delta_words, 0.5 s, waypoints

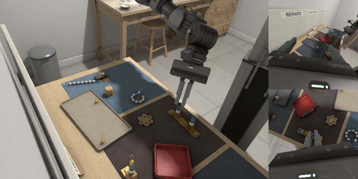R 164 434 455, -25 79 -57, -92 0 40, 9. L 359 293 14, -88 24 41, 43 7 90, 110. Base. Camera 507, 3 65 76, 100 -4 0

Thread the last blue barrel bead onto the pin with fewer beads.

R right 1 down 5 close 9 L right 0 B500500500
